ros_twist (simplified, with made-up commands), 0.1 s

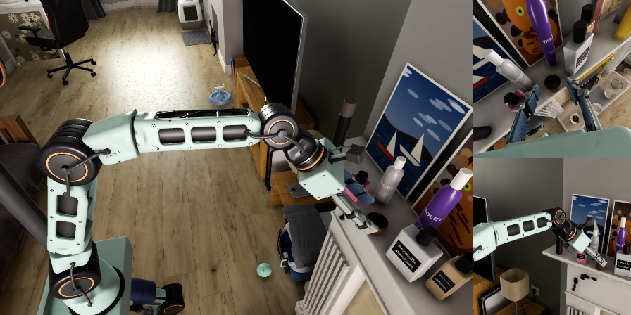R 693 -97 54, 65 -29 -70, -41 -91 0, 63. Camera 370 -393 555, 13 71 -69, 98 -20 -3

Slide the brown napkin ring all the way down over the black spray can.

twist: {linear: {x: 0.047, y: -0.021, z: -0.059}, angular: {x: 0.00, y: 0.00, z: 0.00}}
gripper: {position: 0.063}
